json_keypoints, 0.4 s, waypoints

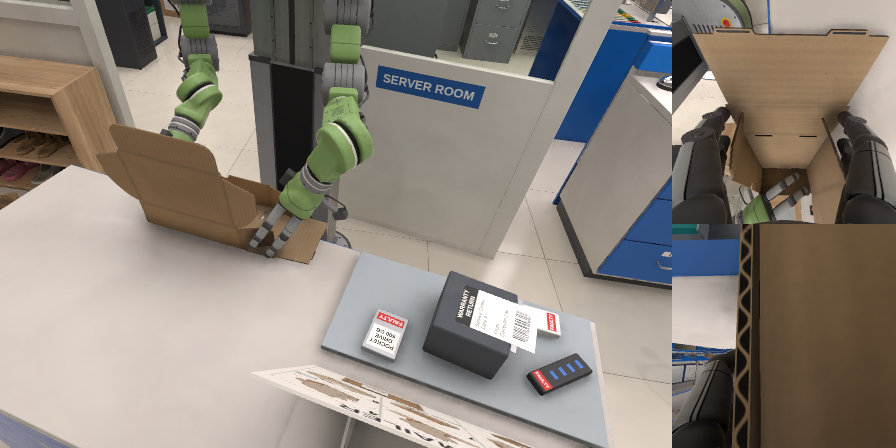R 489 -63 45, 85 1 -53, -1 100 0, 12, tips 18 -11 144, 18 17 144, -18 14 144, -18 -10 144. L 434 191 23, 2 -50 -87, 100 3 0, 122, tips 17 69 148, 18 -69 149, -18 -74 147, -18 75 146. Base. Camera 955 466 573, -70 -21 -68, -33 94 6
{"right": {"points": [387.8, -63.7, 109.1, 489.4, -78.7, 45.0, 489.1, -46.6, 45.1], "thumb": [17.8, -10.9, 143.7], "index": [18.4, 17.2, 143.6], "middle": [-18.4, 14.0, 144.5], "ring": [-18.4, -9.6, 144.3]}, "left": {"points": [431.7, 250.8, 126.9, 504.6, 193.3, 22.9, 362.7, 188.8, 22.8], "thumb": [17.0, 68.6, 148.3], "index": [18.4, -69.3, 148.7], "middle": [-18.4, -73.9, 147.0], "ring": [-18.4, 74.6, 146.2]}, "base": [0.0, 0.0, 0.000]}

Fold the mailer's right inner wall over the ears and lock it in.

{"right": {"points": [388.4, -63.2, 108.1, 490.1, -75.0, 44.3, 489.9, -49.1, 44.4], "thumb": [17.8, -9.4, 143.1], "index": [18.4, 13.4, 143.0], "middle": [-18.4, 13.0, 144.5], "ring": [-18.4, -5.6, 143.4]}, "left": {"points": [431.4, 250.1, 118.6, 496.3, 191.9, 14.3, 368.7, 188.2, 15.1], "thumb": [18.3, 69.5, 148.1], "index": [18.4, -63.3, 150.4], "middle": [-18.4, -74.0, 146.9], "ring": [-18.4, 72.6, 147.2]}, "base": [-0.1, -0.1, 0.000]}
